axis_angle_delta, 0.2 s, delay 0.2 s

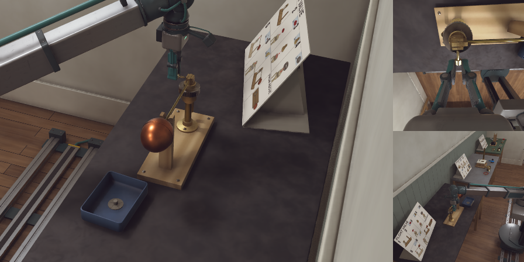R 685 546 188, 0 0 -100, 0 -100 0, 11. Camera 1102 -753 1092, -20 75 -63, 95 30 5

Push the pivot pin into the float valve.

position: 1.0 0.0 0.0; gripper: 0.0
